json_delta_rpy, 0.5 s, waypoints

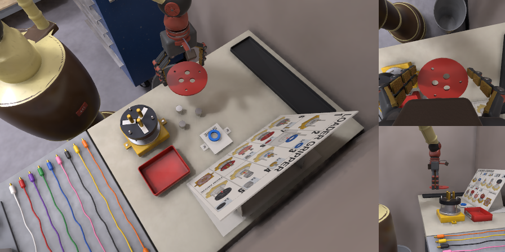R 577 222 138, 0 -1 -100, 58 82 -1, 131. Base. Camera 851 -189 784, -23 35 -91, 89 45 -5

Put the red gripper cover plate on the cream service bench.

{"arm": {"position": {"x": 58.5, "y": 154.9, "z": -73.8}, "rotation": {"roll": 0.4, "pitch": -0.5, "yaw": 19.3}, "grip": 0.92}, "base": {"forward": 0.0, "left": 0.1, "turn_left": 0.0}}
